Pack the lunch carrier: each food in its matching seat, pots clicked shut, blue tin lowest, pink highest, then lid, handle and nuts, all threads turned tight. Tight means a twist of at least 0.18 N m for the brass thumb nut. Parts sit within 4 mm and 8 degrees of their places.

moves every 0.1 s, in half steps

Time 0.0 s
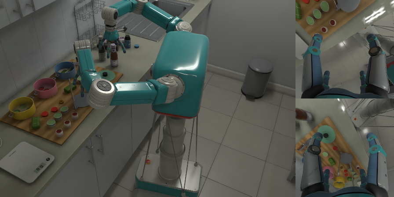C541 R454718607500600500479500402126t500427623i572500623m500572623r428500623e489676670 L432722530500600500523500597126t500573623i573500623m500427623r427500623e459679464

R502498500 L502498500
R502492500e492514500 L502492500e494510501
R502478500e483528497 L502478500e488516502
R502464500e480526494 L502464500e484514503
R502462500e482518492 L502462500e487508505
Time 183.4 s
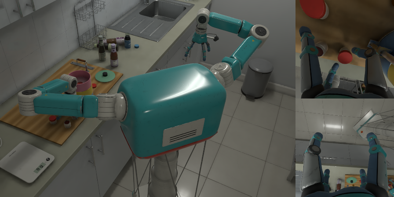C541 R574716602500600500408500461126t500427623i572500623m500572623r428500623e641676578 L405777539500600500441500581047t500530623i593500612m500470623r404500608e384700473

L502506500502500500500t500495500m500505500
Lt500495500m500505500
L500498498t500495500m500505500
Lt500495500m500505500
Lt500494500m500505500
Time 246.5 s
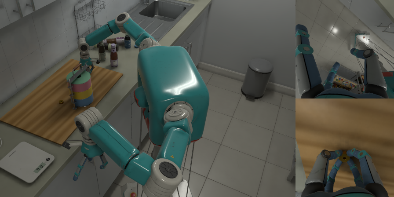C541 R405782638500600500415500447020t500483623i516500623m500516624r483500623e470697649 L458715412500600500420500561042t500528623i596500609m500472623r404500608e515678369

R505434483500484500500r513500494
R509412463500468500500
R513402444500452500500
R514400432500440500500
R515398427500436500500i488500494m499485493
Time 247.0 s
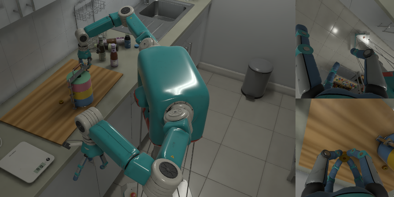C541 R408759625500600500442500419020t500483623i516500623m500516624r483500623e474687650 L459715412500600500420500561042t500528623i596500609m500472623r404500608e515678369

R515398427500436500500t500511495i487500493m499484492r515500493
R518396429500436498500t500512494i485500492m499482491r517500492
R518396431500436498500r518500491
R516400431500438500500i485500492e485476487
R516406429500438500500m499482491
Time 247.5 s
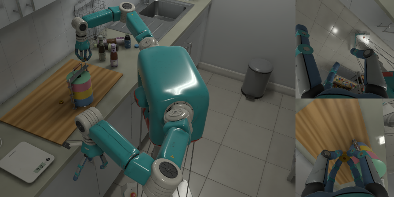C541 R412732606499600500497500400019t500484623i515500623m500516623r483500623e473680648 L459715412500600500420500561042t500528623i596500609m500472623r404500608e515678369

R518432429500442498500m499482491
R516464431500448498500
R512492440498458500500
R509508453498470500500
R505508474500484500500
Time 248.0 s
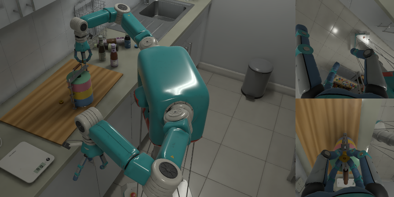C541 R415727590500600500536500407019t500484623i515500623m500516623r483500623e465681644 L458715412500600500420500561042t500528623i596500609m500472623r404500608e515678369

R502502491
hold
hold
hold
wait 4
R507500513m499482491
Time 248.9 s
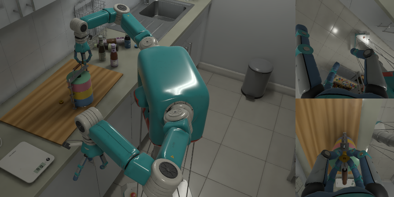C541 R415727590500600500537500407019t500484623i515500623m500516623r483500623e464681643 L458715412500600500420500561042t500528623i596500609m500472623r404500608e515678369

R511502522m499482491
R510506520m499482491
R506508511m499482491
R503510504m499482490
R500508502m499482490
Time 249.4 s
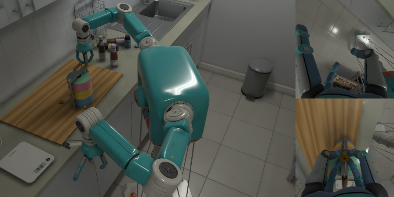C541 R417730594500600500537500407019t500484623i515500623m500516623r483500623e468681646 L458715412500600500420500561042t500528623i596500609m500472623r404500608e515678369

R500508500m498482491
R502506500m498482491
R502504502m498482491
Rm498482491
Rm498482491
Rm498482491
Rm498482491
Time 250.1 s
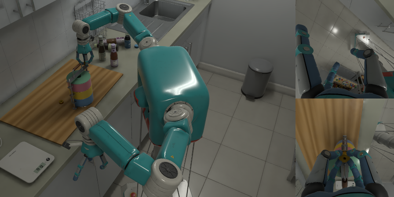C541 R417731594500600500537500407019t500484623i515500623m500516623r483500623e468681646 L458715412500600500420500561042t500528623i596500609m500472623r404500608e515678369

Rm498482491
R502502500m498482491
R502506500500504500500m498482491
R502508500500518500500m498482491
R502502500500538500500m498482491
R502498502500546500500m498482491
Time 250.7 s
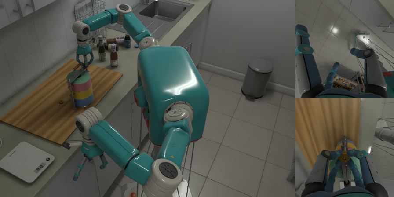C541 R416733594500600500528500404019t500484623i515500623m500516623r483500623e467682646 L458715412500600500420500561042t500528623i596500609m500472623r404500608e515678369

R502498502500542500500m498482491
R502498502500530500500t500506497i492500496m499490496r509500496
R502498502500514500500t500499500i499500500m500499500r501500500
R502500502500504500500t500498500i501500500m500501500r499500500
Rt500497500i503500500m500503500r498500500
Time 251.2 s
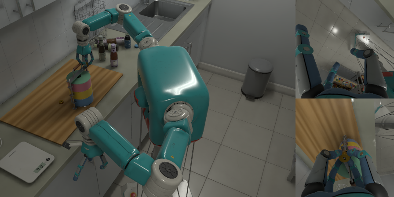C541 R417733593500600500501500400022t500482623i516500623m500518624r481500624e468682646 L459715412500600500420500561042t500528623i596500609m500472623r404500608e515678369

Rt500497500i504500500m500503500r497500500
Rm500503500
Rr498500500
R502488500t500499500i502500500m500502500
R502472500m500501499
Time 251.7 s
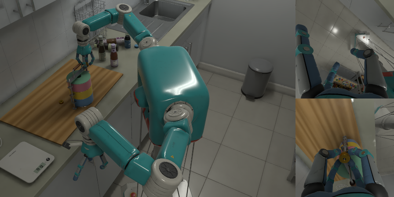C541 R417732594500600500501500400029t500479623i520500623m500521624r478500624e468681646 L459715412500600500420500561042t500528623i596500609m500472623r404500608e515678369

R500468500496500501500t500506500i495500500m500493499r506500500
R500482500495500503500t500505500i495500500m500493499
R500492502493500504500t500506500i495500500r506500500
R502496502493500504500t500504498i495500498m500495498r506500497
R502496502493500504500t500511494i485500492m500485492r516500491
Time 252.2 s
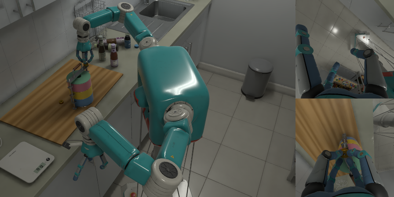C541 R416728594498600495501495400016t500485623i515500623m500515623r484500623e470680647 L459715412500600500420500561042t500528623i596500609m500472623r404500608e515678369

R502496502493500504500t500503498i495500498m500496498r506500497
R502496500492500502500t500507497i490500495m500490495r510500495
R502496500492500502500t500509495i486500492m500486492r514500492
R500496502493500504500t500511494i485500490m500485490r516500490
R500496502493500504500t500494503i507500504m500507504r492500504
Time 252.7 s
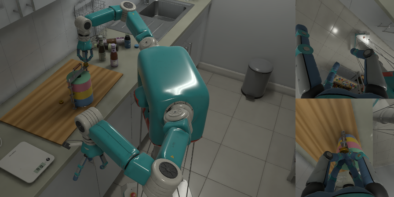C541 R416728594495599488501488401000t500493619i506500619m500507619r494500618e474679648 L458715412500600500420500561042t500528623i596500609m500472623r404500608e515678369

R502498500495500503500t500493504r492500505
R502498500495500503500i507500504
R502500500497474505500
R502500502502430512500
R500498502508400517500
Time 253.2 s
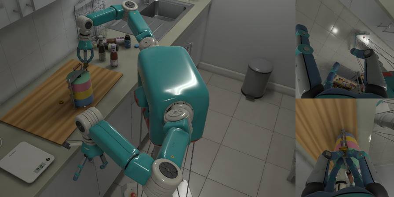C541 R417728594493598484525486404014t500486623i513500623m500513623r487500623e476678649 L459715412500600500420500561042t500528623i596500609m500472623r404500608e515678369

R500496500508390517500
R502498500508388517500
R502498500508386517500e500498500
R502498500508386519500
R500496500508388519500
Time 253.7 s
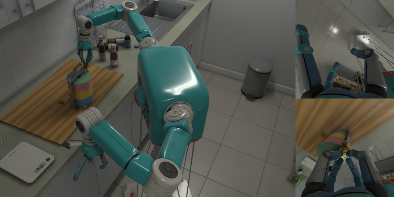C541 R416728594494599484596502472014t500486623i514500623m500513623r486500623e475679649 L459715412500600500420500561042t500528623i596500609m500472623r404500608e515678369

R502498502508386519500
R502498502508386517500
R502504500507412513500
R500518500504458507500
R500520500498514498500
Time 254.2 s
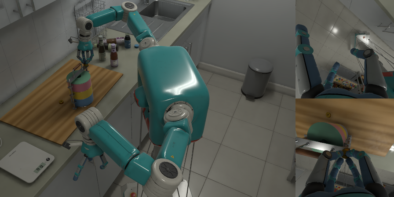C541 R416730594493599485585514551014t500486623i513500623m500513622r486500623e475680649 L459715412500600500420500561042t500528623i596500609m500472623r404500608e515678369

R502514502494572489500
R502512500492608481500m500502501
R502512500492620479500i502500502m500502502e500494498
R502512500490622480500i503500502m500503502
R502512500490624480500i504500503
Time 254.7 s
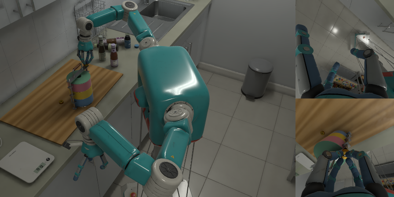C541 R416730594493598484594502466013t500486623i512500621m500512622r486500623e476679649 L459715412500600500420500561042t500528623i596500609m500472623r404500608e515678369

R502510498490624480500m500504502
R502510498492622479500i506500504
R503510495490622480500m500504502
R501510496490622480500i508500505m500504502
R501508496490622480500i509500505
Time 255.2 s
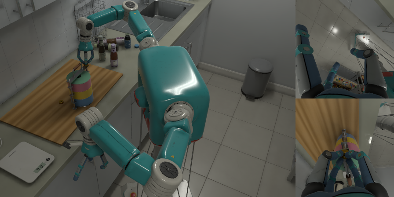C541 R417730594492598484522486403015t500486623i510500621m500514623r486500623e476679649 L459715412500600500420500561042t500528623i596500609m500472623r404500608e515678369

R501508496490622480500i510500506
R501508496490622480500i511500506m500499500
R501508496490622480500i512500506m500498499
R499510496492622479500i513500505e500494500
R502510498492624479500i513500505
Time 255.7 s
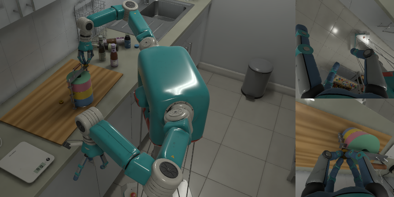C541 R416730594493598484416485448016t500486623i511500623m500515624r487500623e476678649 L459715412500600500420500561042t500528623i596500609m500472623r404500608e515678369

R502510498492598483500i513500505
R502510498494548491500i512500504r498500501
R501508496497514496500
hold
Ri507500502
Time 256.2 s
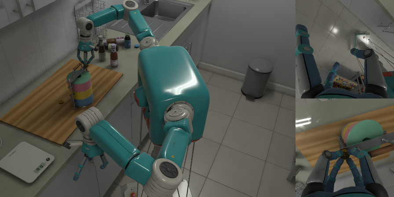C541 R416730594492598484401491489016t500486623i521500626m500515623r487500622e476677649 L459715412500600500420500561042t500528623i596500609m500472623r404500608e515678369

R502508498497528495500t500501500i495500498r497500502
R502508498493574487500i492500497
R504508497492608481500i493500497r497500503
R501508496492622479500i496500498
R501508496490624480500r496500504
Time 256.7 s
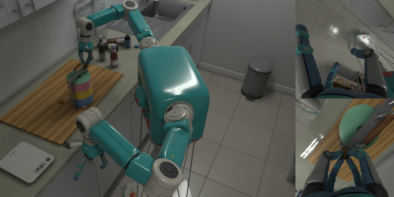C541 R417730594493599485416502554015t500486623i515500624m500515623r487500622e476677649 L459715412500600500420500561042t500528623i596500609m500472623r404500608e515678369

R501508496490622482500m500499500
R501508496490622482500r496500503
R499508496490620480500r495500503
R500510498490622480500t500499500
R500508498492622479500r495500503
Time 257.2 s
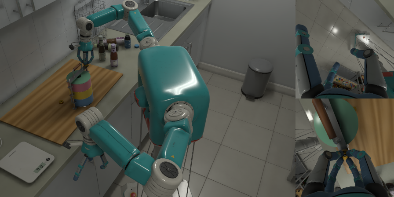C541 R417730594493599484511516598014t500486623i515500623m500514623r487500623e476677649 L459715412500600500420500561042t500528623i596500609m500472623r404500608e515678369

R502502498493596485500
R502488498496550493500r495500502
R502482498500490502500
R500486498504430511500r501500499e500494498
R502494500508394517500r503500498e502494500
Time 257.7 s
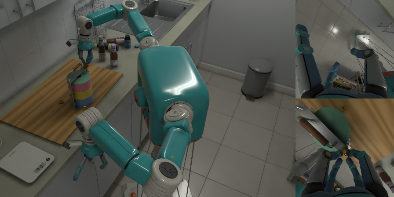C541 R417728594493599485540517590015t500486623i515500623m500514623r482500625e476677649 L458715412500600500420500561042t500528623i596500609m500472623r404500608e515678369

R500496502508382519500
R500498502508380519500r502500499
R502498502508380519500
R502498500508380519500
R502498500508382519500
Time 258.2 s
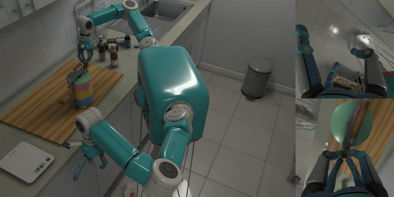C541 R417728594493598484428506569015t500486623i515500623m500514623r485500624e476677649 L459715412500600500420500561042t500528623i596500609m500472623r404500608e515678369

R500498500508382519500
R500498500510380518500
R502498500510378518500
R502496500508378519500
R502496502508380519500e502496500
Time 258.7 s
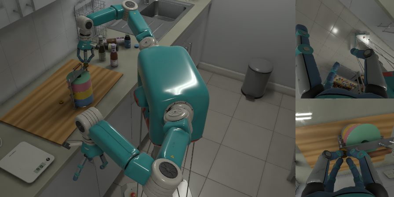C541 R416728594493598484406488467015t500486623i515500623m500514623r485500624e476678649 L459715412500600500420500561042t500528623i596500609m500472623r404500608e515678369

R500498502508380519500
R500498500508380519500
R502498500508382519500
R502498500508382519500
R502498500510380518500
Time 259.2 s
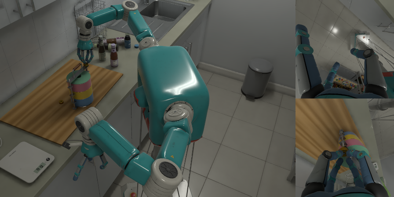C541 R416728594493598483490483402015t500486623i515500623m500514623r485500624e476678649 L459715412500600500420500561042t500528623i596500609m500472623r404500608e515678369

R502498500510380518500
R502498500508380519500
R500498502508380519500e502496500
R500498502508380519500
R502496500508380519500
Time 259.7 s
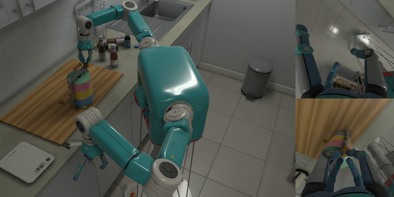C541 R416728594494599484585497448015t500486623i515500623m500514623r485500624e475679649 L459715412500600500420500561042t500528623i596500609m500472623r404500608e515678369

R502498500508380519500
R502498500508380519500
R502498500508380519500
R502504500505408515500
R502518500504454507500
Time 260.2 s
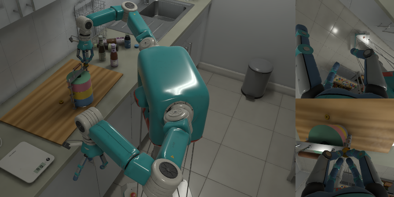C541 R417729594494599484588513546015t500486623i515500623m500514623r485500624e475680649 L459715412500600500420500561042t500528623i596500609m500472623r404500608e515678369

R500520502500514498500
R500514502496572489500
R500512500492608483500i499500500m500503502
R500510498490620482500e500496498
R500510498492596483500m500505503e500492498
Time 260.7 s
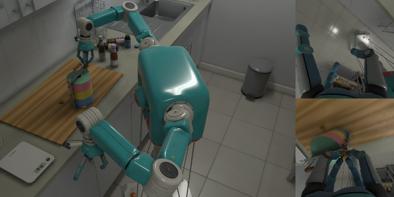C541 R417730594493599485599505488012t500486623i514500622m500511621r485500624e476680649 L459715412500600500420500561042t500528623i596500609m500472623r404500608e515678369

R500510498496550491500i500500501m500505503e498498498
Rm500506503
hold
Rm500507504
R502510498497528495500i501500502
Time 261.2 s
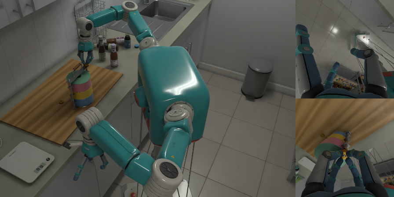C541 R417730594493599485594501467012t500486623i513500622m500511622r485500624e475679649 L459715412500600500420500561042t500528623i596500609m500472623r404500608e515678369

R502510498493574487500m500508504
R501510496490608484500
R501510496490620482500m500509504
R499510496490624480500i502500502m500509504
R500510498492622479500m500501500
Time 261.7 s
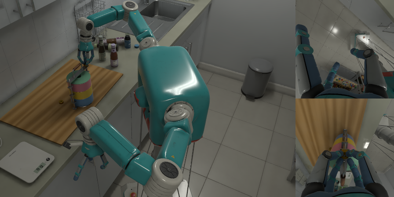C541 R417730594493598484532487406020t500486623i513500623m500519626r486500623e476679649 L459715412500600500420500561042t500528623i596500609m500472623r404500608e515678369

R500510498492622479500m500496498r501500500
R500510498490624480500i502500501
R500510500490624480500m500497498
R502510500492622479500t500501500m500498499
R504510499491620477500i500500499
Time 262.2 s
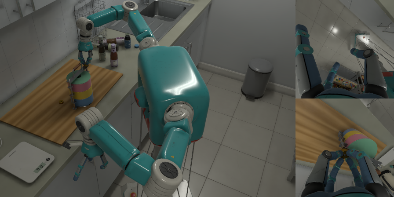C541 R416730594492598484429483431016t500485623i515500624m500515623r487500622e476679649 L459715412500600500420500561042t500528623i596500609m500472623r404500608e515678369

R504512499489622478500i499500499r499500501e500494498
R504512497490624480500
R505510497490622480500r498500502
R505510495490622480500t500501500r497500502
R503510495490622480500r497500503
